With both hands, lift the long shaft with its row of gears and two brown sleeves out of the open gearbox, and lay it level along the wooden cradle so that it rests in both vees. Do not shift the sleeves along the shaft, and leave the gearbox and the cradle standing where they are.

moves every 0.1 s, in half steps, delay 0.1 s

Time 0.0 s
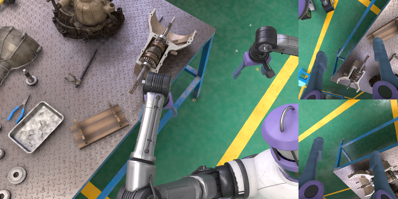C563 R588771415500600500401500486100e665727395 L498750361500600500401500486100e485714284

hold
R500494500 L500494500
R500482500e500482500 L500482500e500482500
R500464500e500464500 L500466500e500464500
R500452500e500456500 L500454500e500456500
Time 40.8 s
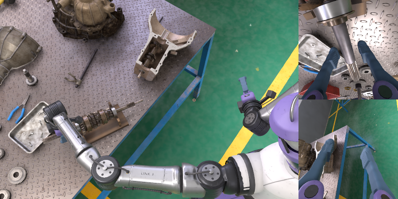C563 R585777405505542591545580460060e636699377 L394820370484599495547503412042e456759314

L500500500500498500460
L500500500500500500466
L500500500500500500500
hold
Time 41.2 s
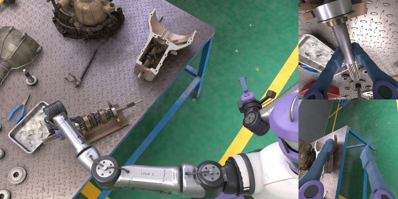C563 R585777405505542591545580460060e636699377 L394821370484599495547503412015e456759314

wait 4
L501502502
hold
hold
L504490502498500504500
L505476504494500509500
L509452506490500515500
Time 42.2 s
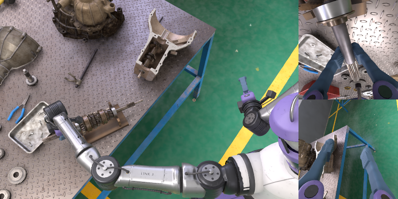C563 R585777405505542591545580460060e636699377 L394821370483598493547502412014e456759314

L515428510488500523500
L521420511486500527500
L523422512487500524500
L525428515486500523500
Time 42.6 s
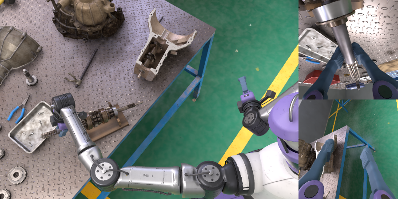C563 R585777405505542591545580460060e636699377 L396809372467593483547501412014e456757312

L527432514487500522500
L527438514491498517500
L524448513493500511500
L519462512497500507500
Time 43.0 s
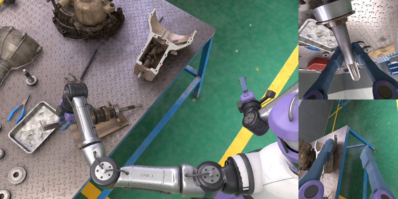C563 R585777405505542591545580460060e636699377 L400798374455585474548499412014e456756314

L518472510
L516472507
L517474509
L511476507
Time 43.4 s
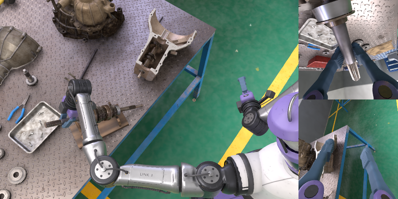C563 R585777406505542591545580460060e636699377 L402797375454585473548498412014e456756315

hold
hold
hold
L503484501
L497494499504500500500
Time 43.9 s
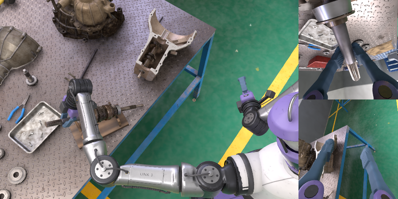C563 R585777406505542591545580460060e636699377 L402798375454585473548498412014e456756315

L492500495505500497500
L493490497506500494500
L491496494509500492500
L484514489512500486500
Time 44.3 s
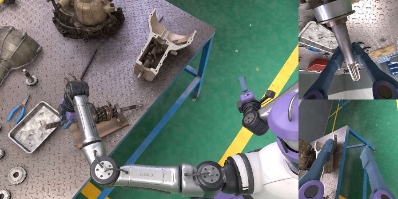C563 R585777406505542591545580460060e636699377 L401801375457587476547499412014e456757314

L479530485515500482500
L477538486515500479500
L480542486515500479500
L481540488515500479500
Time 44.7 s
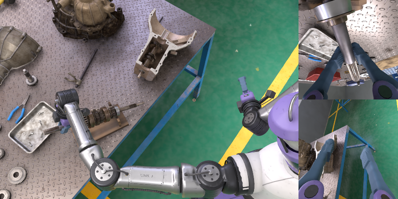C563 R585777406505542591545580460060e636699377 L397810373471595485547500412014e456757313

L487532489513498483500
L490522492512498488500
L491518494511498491500
L491518494508498490500
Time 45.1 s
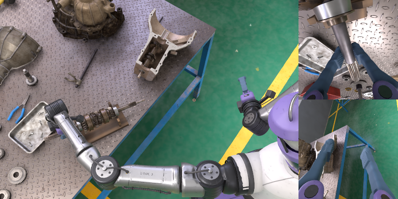C563 R585777406505542591545580460060e636699377 L395822371487599497547503412014e456760315

L492516495506498491500e503502512
L494512494506498494500e501500509
L495506496505498497500e500500507
L495506499503500498500
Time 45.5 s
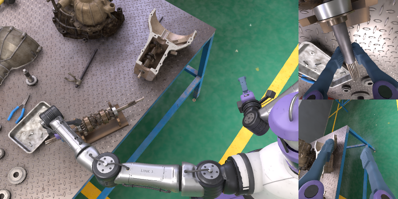C563 R585777405505542591545580460060e636699377 L394828371495600502547504412014e457761317

hold
hold
L495496496498500501500
L496482498496500505500
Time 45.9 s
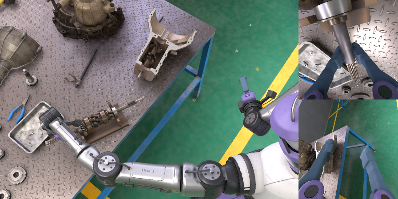C563 R585777405505542591545580460060e636699377 L394828371495600503547505412014e457761318

L497460499490500515500
L500436500487500522500
L504422500488498526500
L509424499487498524500
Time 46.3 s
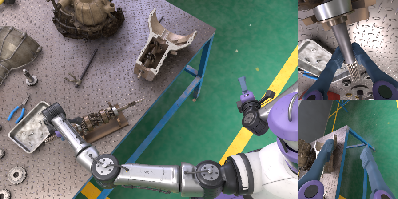C563 R585777406505542591545580460060e636699377 L394823371487599496547502412014e456759315

L511426503486498523500
L515424505486498523500
L519424507487498524500
L520426506487498524500
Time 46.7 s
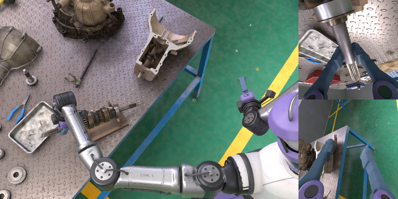C563 R585777406505542591545580460060e636699377 L398808373467593483547500412014e456757313

L519436507488498519500
L516444507492498514500
L514450503496498512500
L514450503497500511500
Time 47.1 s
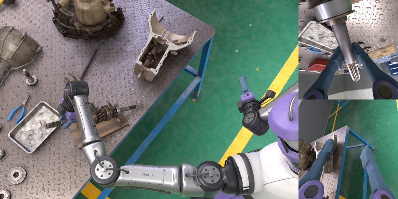C563 R585777406505542591545580460060e636699377 L401799375456586475548499412014e456756314

L512452504496500509500
L508458502498500508500
L504464500
L501468497
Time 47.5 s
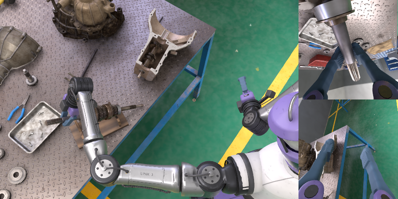C563 R585777406505542591545580460060e636699377 L403795376453584473547499412014e456756315

L501470497
hold
hold
L500484496501498502500
L496494493503498498500
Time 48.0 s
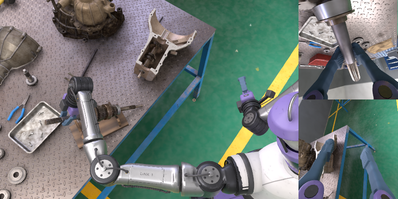C563 R585777406505542591545580460060e636699377 L403794376452584473547499412014e456756315

L493504492505500497500
L491510494507500496500
L491512494508500490500
L490518492511500487500
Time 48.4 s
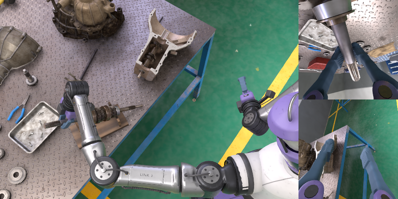C563 R585777406505542591545580460060e636699377 L400800374457587476547499412014e456756314

L485532490514500480500
L484542489516500476500
L484550489516500476500
L487550489517498478500
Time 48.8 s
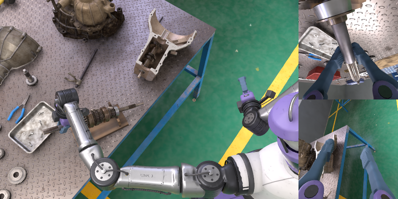C563 R585777406505542591545580460060e636699377 L396811372472595487547501412014e456758313

L490542492515498482500
L494534494511500487500
L495528496509500488500
L498524497507498489500
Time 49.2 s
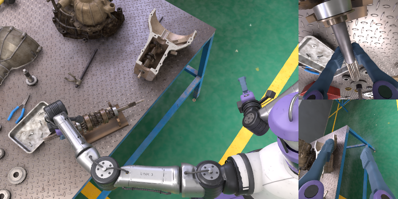C563 R585777406505542591545580460060e636699377 L394823371487599497547503412014e456760315

L499520498506498491500e501502513
L499518498506498494500
L499512498502500496500
L500508500502500499500
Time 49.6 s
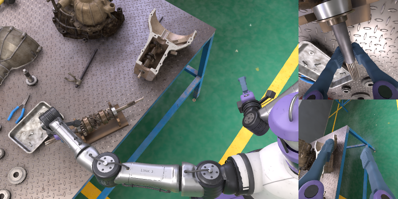C563 R585777405505542591545580460060e636699377 L394829371495600503547505412014e457761318

L500510500
hold
hold
L500516500499500498540
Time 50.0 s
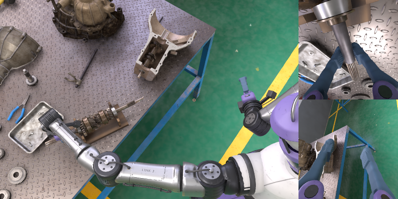C563 R586777405505542591545580460060e636699377 L394829371495600504547505412014e457762318

L500512500499500498540
L502508499499500498540
L503492498499500498532
L503470498
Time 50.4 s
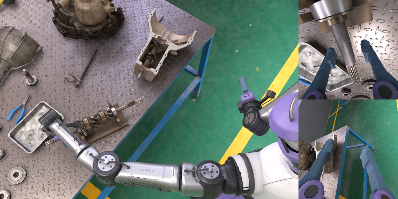C563 R585777405505542591545580460060e636699377 L394830370496600503547505412059e457762318

L502450499
L502430499
L503414498
L503414498
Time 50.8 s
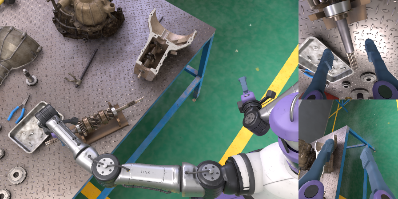C563 R585777405505542591545580460060e636699377 L394815370496600503547505412071e456758315

L501428497
L502460499
L500488500
hold
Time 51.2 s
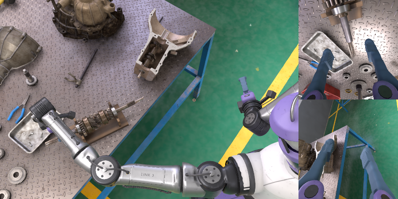C563 R585777405505542591545580460060e636699377 L394805370496600503547505412071e456756315

hold
hold
hold
hold
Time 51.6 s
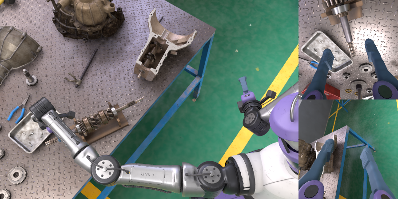C563 R585777405505542591545580460060e636699377 L394805370496600503547504412071e456756315

hold
hold
hold
hold
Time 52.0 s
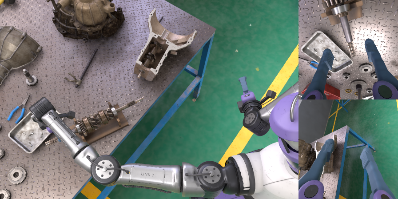C563 R585777405505542591545580460060e636699377 L394805370496600503547504412071e456756315

done
